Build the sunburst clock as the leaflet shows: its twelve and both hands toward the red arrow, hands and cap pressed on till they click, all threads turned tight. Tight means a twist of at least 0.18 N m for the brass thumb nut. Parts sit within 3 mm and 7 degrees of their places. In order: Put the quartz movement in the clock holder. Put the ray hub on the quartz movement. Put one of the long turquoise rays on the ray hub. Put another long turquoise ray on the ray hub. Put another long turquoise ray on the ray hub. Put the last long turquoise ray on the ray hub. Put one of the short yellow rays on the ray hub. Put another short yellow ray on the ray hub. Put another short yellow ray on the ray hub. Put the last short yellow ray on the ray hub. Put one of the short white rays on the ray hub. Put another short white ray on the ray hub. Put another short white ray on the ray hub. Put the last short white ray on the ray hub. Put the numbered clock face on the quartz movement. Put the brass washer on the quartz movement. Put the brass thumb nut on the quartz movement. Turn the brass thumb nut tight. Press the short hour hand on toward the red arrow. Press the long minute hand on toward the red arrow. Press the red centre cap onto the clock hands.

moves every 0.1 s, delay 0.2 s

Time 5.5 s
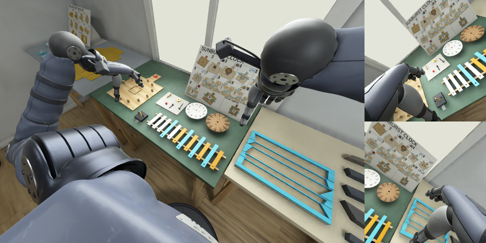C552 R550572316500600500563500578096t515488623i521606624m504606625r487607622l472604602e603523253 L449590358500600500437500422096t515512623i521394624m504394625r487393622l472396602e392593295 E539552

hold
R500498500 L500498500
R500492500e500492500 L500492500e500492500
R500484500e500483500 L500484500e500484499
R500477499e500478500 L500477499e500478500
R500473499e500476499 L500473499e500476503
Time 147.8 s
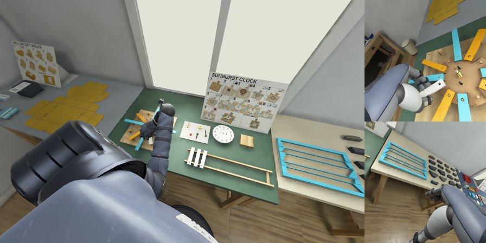C552 R642619214500600500563500578096t515488623i521606624m504606625r487607622l472604602e579600139 L456665353495600498597505522014t515467624i524438626m506438625r490458556l478458551e475635281 E539552

L500507500e492501500
hold
L500502500
hold
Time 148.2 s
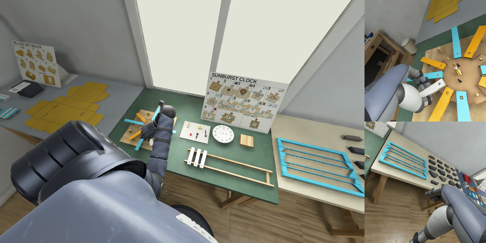C552 R642619214500600500563500578096t515488623i521606624m504606625r487607622l472604602e579600139 L456668353495600499597505523014t515467624i524438626m506438625r490458556l478458551e472635280 E539552

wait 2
Lt500494499i500504499m500503499
Lt500498500i500501500m500501500
Lt500501500i500499500m500499500
Lt500502500i500498500m500498500
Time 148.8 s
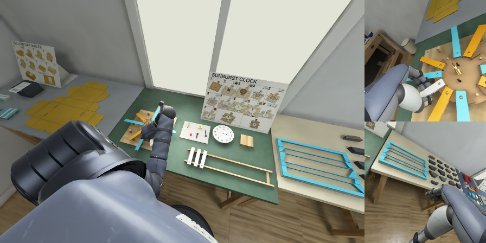C552 R642619214500600500563500578096t515488623i521606624m504606625r487607622l472604602e579600139 L456668353495600499597505523014t515468624i524439626m506438625r490458556l478458551e472635280 E539552

Lt500503500i500496500m500496500
Lt500503500
Li500497500r500501502l500501501
Lr500501504l500502504
Ll501503504
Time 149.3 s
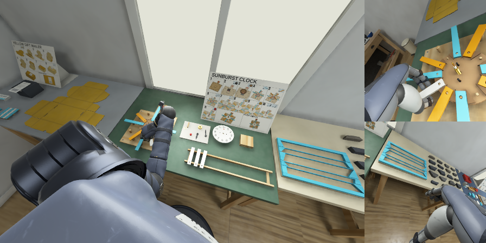C552 R642619214500600500563500578096t515488623i521606624m504606625r487607622l472604602e579600139 L456669353495600499597505523022t515471624i524434626m507434625r490458556l478458551e472635280 E539552

Lr500501506l501501505
hold
Lr500501505l500500503
Lr500500502
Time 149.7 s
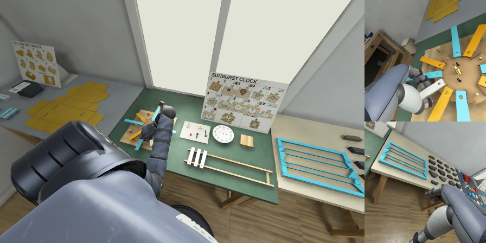C552 R642619214500600500563500578096t515488623i521606624m504606625r487607622l472604602e579600139 L456669353495600499597505523023t515472624i524433626m507434625r490459562l478461556e472635280 E539552

L500498500500501500500t501499500i500502500m500501500r500500502l501501502
L501490499499504500500t501495499i499504499m500503499l501500501e501500498
L503483498499510500500t501500500i500502500m500501500r500500501l501500501e499501494
L509484497499525499500t500499500i500501500m500501500e477504486
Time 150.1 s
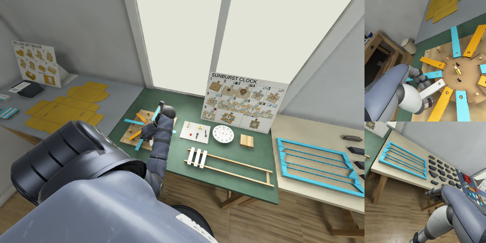C552 R642619214500600500563500578096t515488623i521606624m504606625r487607622l472604602e579600139 L456668353495600499597505522022t515472624i524434626m507434625r490460565l479461559e472635280 E539552

L515490494499539499500t500501500e459505477
L517494492498546499500e450503474
L518496491498548499500e449498475
L519497492498549498500e449494478
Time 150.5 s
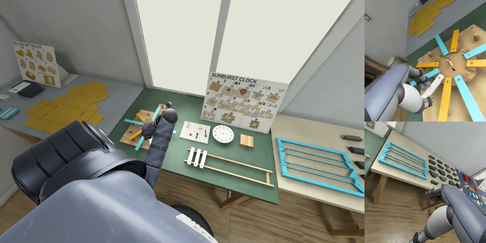C552 R641619214500600500563500578096t515488623i521606624m504606625r487607622l472604602e579600139 L461662351496600499598504480019t515470624i524436626m507436625r490460566l479461559e464637275 E539552

L520497492498549498500e439488489
L520497492498549498500e438484495
L519498491498549498500e446481495
L520498491498549497500e450478499
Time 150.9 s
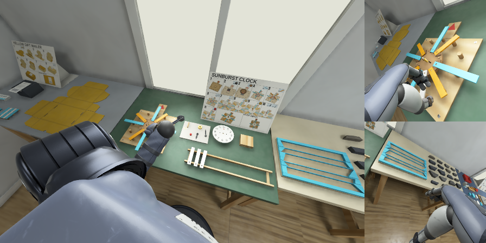C552 R641619214500600500563500578096t515488623i521606624m504606625r487607622l472604602e579600139 L469660348496600499561502421019t515470624i524436626m507436625r490460566l479461559e441634267 E539552

L521498492499548497500e448474509
L523498492499548497500
L523499491499549498500
L524499490499549497500
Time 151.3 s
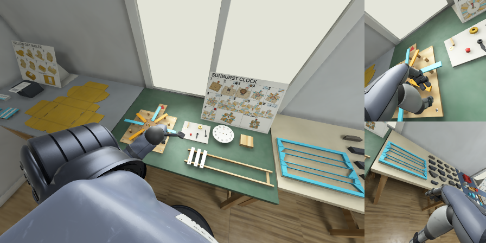C552 R642619214500600500563500578096t515488623i521606624m504606625r487607622l472604602e580600139 L478660344497600499495498400019t515470624i524436626m507436625r490460566l479461559e419625268 E539552

L526499490499549497500
L529498489499548497500
L533498488499548497500
L537499486500548497500
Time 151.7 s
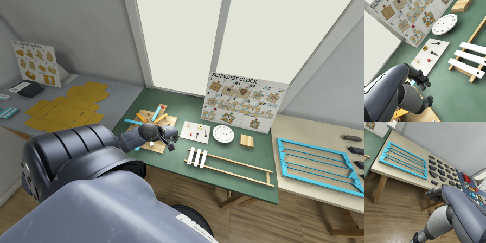C552 R642619214500600500563500578096t515488623i521606624m504606625r487607622l472604602e580600139 L489659339498600499430498429019t515470624i524436626m507436625r490460566l479461559e402611283 E539552

L541500485500548496500
L548501482500544496500e536507543
L555502480500539496500e548527527
L556504478500531496500e553534516
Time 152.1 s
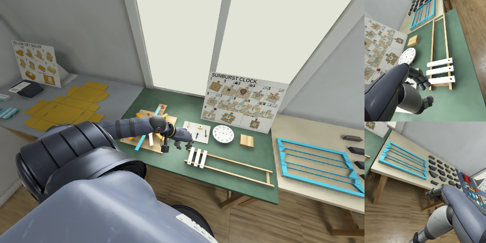C552 R642618214500600500563500578096t515488623i521606624m504606625r487607622l472604602e580600139 L505660332500600499400500491019t515470624i524436626m507436625r490460566l479461559e403599309 E539552

L550506481500522497500
L533511487500512498500
L516514494500505498500
L505510498
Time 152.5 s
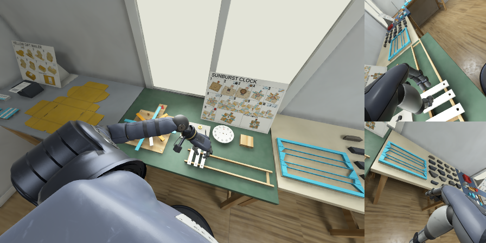C552 R641619214500600500563500578096t515488623i521606624m504606625r487607622l472604602e579600139 L527662323504600498405504531019t515470624i524436626m507436625r490460566l479461559e423611317 E539552

hold
hold
hold
hold
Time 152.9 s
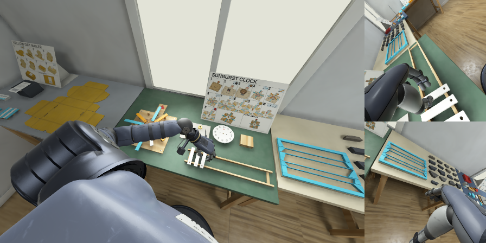C552 R642619214500600500563500578096t515488623i521606624m504606625r487607622l472604602e580600139 L529666322505600498406506533019t515470624i524436626m507436625r490460566l479461559e428614317 E539552

hold
L499510500
L499518500
L501517500
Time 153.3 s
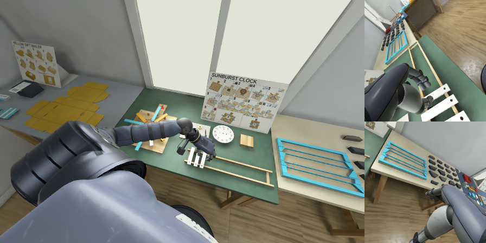C552 R642619214500600500563500578096t515488623i521606624m504606625r487607622l472604602e579600139 L529666322505600498406506533019t515470624i524436626m507436625r490460566l479461559e428614317 E539552

L503510500
L503506499
L502505499
L501503499
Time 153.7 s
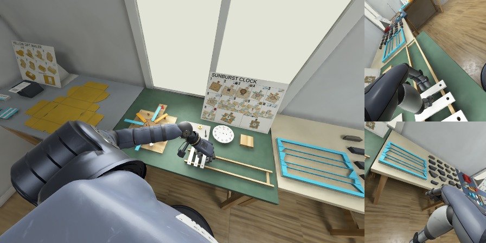C552 R642619214500600500563500578096t515488623i521606624m504606625r487607622l472604602e579600139 L530672322505600498406506533019t515470624i524436626m507436625r490460566l479461559e429616315 E539552

hold
hold
Lt500497501i500505500m500504500
Li500506500m500505500
Lt500496500i500506500m500505500
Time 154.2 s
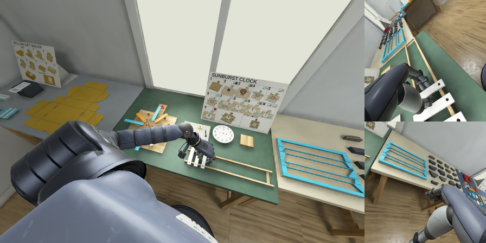C552 R642619214500600500563500578096t515488623i521606624m504606625r487607622l472604602e579600139 L530673322505600498406506533019t515470624i524436626m507436625r490460566l479461559e430617315 E539552

Lt500498499i500502499m500501499
Lt500493498i499503499m500502499r500500499
Lt501489497i499505498m499503498r500500497l500500497
Ll501500497
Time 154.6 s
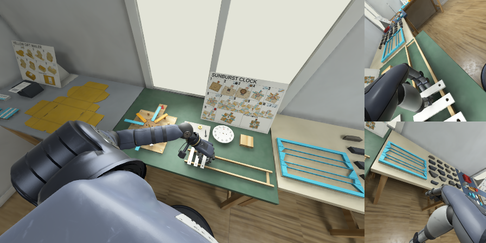C552 R642619214500600500563500578096t515488623i521606624m504606625r487607622l472604602e579600139 L530673322505600498406506533016t515470625i524440626m507439625r490460566l479461559e430617315 E539552

Lm500504498r500500497
Lr500500497l501499498
Lm500504499l500500498
hold
